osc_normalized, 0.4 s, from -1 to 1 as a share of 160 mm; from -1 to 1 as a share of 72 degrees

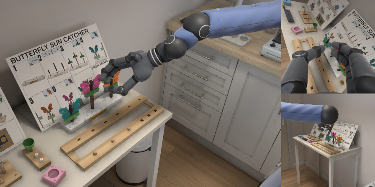R 744 136 226, 41 70 -58, 91 -25 34, 17, tips 0 -21 177, 15 19 178, -15 19 178. Base. Camera 10 489 844, 65 -43 -63, -52 -85 6

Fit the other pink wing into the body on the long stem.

[-0.218, -0.034, -0.126, -0.018, -0.038, -0.060, 0.77, 0.000, 0.000, 0.000, 0.000, 0.000, 0.000, 0.000, 0.000, 0.000, 0.000, 0.000, 0.000]
